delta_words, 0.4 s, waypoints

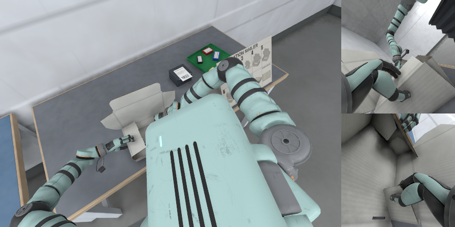R -94 802 461, 0 96 27, -100 -1 4, 0, tips 15 34 104, 18 44 105, 6 40 104. L -245 758 313, 58 74 35, -64 67 -37, 45, tips 13 -10 104, 18 -68 105, 4 -68 105. Base. Camera 842, -4 84 54, 100 5 0

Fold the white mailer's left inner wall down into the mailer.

R down 5 away 1 tipaway 0t496525487i498482491m498492495 L right 6 down 12 away 3 tipnear 6 ccw 3 tipleft 17 close 1t500500501i499500500m499500501 B500500500
